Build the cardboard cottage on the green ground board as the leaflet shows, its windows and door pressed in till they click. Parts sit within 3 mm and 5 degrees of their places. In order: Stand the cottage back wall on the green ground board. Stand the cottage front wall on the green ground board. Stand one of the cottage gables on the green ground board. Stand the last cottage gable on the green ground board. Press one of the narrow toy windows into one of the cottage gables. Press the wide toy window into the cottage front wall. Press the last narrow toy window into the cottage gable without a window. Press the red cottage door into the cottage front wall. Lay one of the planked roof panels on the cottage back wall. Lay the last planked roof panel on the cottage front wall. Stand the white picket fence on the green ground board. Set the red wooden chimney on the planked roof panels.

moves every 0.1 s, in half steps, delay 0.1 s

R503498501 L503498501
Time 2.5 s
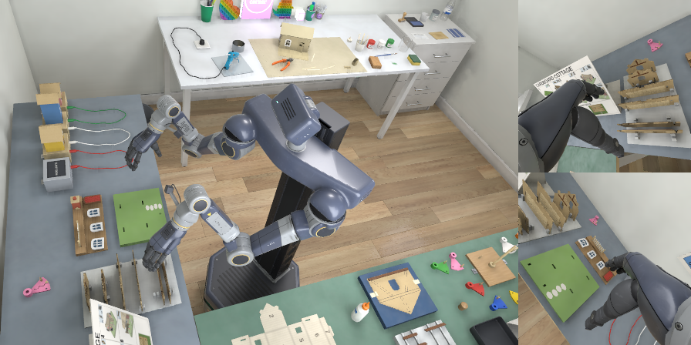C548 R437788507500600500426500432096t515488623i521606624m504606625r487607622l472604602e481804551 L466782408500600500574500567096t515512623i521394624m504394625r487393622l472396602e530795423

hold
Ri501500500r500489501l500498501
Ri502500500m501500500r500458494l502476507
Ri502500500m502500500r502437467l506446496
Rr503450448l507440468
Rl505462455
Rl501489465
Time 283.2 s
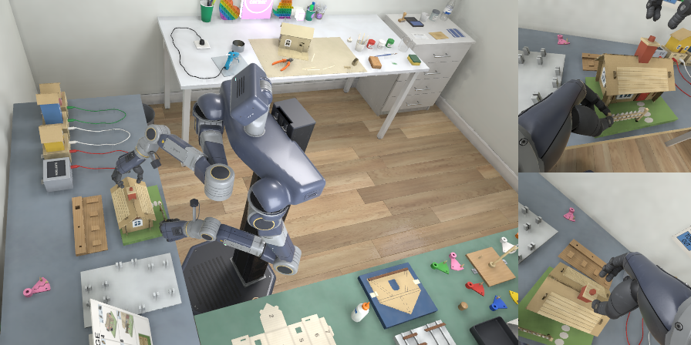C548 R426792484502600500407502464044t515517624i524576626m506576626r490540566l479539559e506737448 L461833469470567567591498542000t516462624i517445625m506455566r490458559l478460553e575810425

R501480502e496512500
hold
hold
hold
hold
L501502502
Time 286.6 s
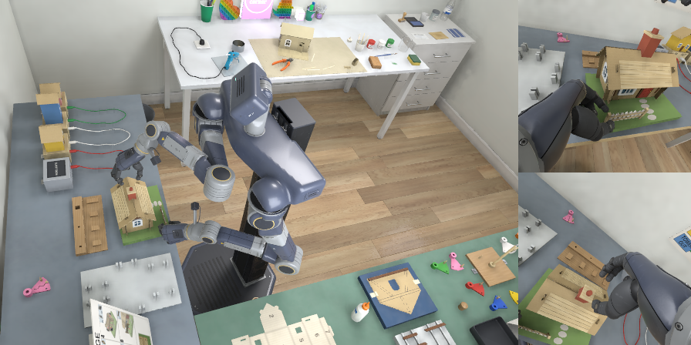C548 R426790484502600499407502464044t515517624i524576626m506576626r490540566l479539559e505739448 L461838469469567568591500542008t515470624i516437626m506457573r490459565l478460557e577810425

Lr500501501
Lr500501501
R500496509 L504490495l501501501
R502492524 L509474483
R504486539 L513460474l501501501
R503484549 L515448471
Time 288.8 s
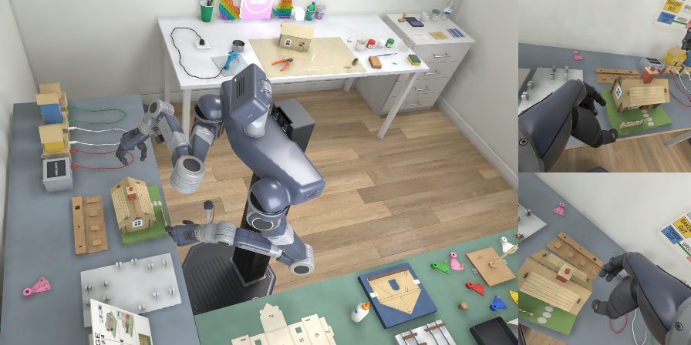C548 R426784503502600499407502464044t515517624i524576626m506576626r490540566l479539559e481733448 L472811453469567568591500542032t515486624i515421626m506456574r490460566l479461560e586804423

done
